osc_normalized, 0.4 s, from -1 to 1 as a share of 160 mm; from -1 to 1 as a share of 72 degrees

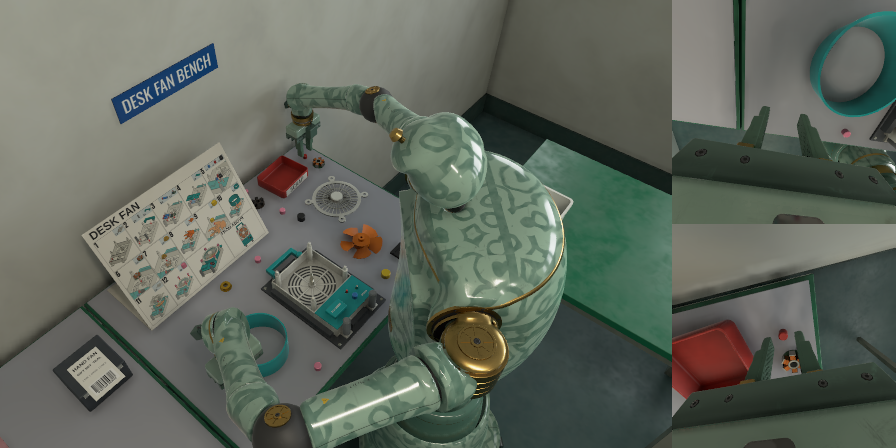R 365 -704 35, -1 0 -100, -65 -76 1, 30. L 483 124 110, 0 1 -100, -70 -72 0, 40. Base. Camera 284 650 1231, -1 -65 -76, -100 2 0

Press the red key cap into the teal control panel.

[0.013, 0.000, -0.109, 0.000, 0.000, 0.000, 0.45, 0.000, 0.000, 0.000, 0.000, 0.000, 0.000, 0.28, 0.000, 0.000, 0.000]
